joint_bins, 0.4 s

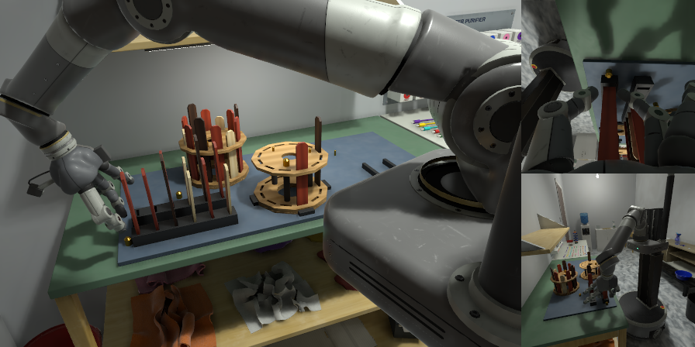R joints -44 65 -14 58 -26 90 26, 605 338 90, -11 -34 -93, 96 -30 0, 33, tips 0 -29 176, 30 124 157, 0 27 178, -30 124 158. Torso joints 783. Base. Camera -137 426 521, 76 -46 -46, -55 -84 -6

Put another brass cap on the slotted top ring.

129 137 129 125 131 120 133 57 128 128 128 128 128 128 128 128 128 128 127 129 128 128 128 128
